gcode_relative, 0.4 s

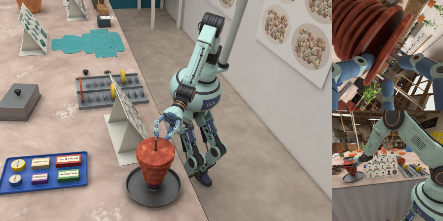R 388 -630 227, 47 -82 -34, 18 -29 94, 35, tips 0 -28 147, 21 12 146, -21 12 147. Base. Camera 1196 -1258 1060, -65 51 -56, 58 81 6

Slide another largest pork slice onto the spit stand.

G91 G1 X-25.2 Y36.2 Z0.9 A3.9 B2.2 C-0.3 S33.6
M100 (thumb) 0.0 2.2 -0.8
